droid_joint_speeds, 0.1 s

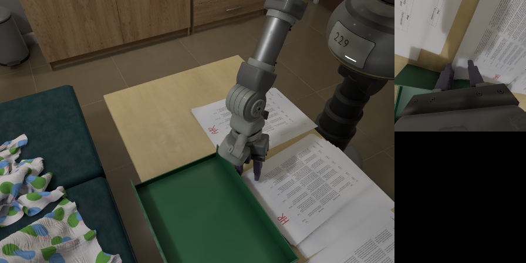R joints -2 83 17 66 -7 34 -30, 586 160 774, -5 22 -97, -64 74 20, 36. Torso joints 251. Camera 918 489 1438, -31 -58 -75, -89 46 1

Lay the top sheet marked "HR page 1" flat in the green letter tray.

[0.30, 0.28, 0.42, -0.42, 0.08, 0.64, -0.58, 0.61, 0.000]
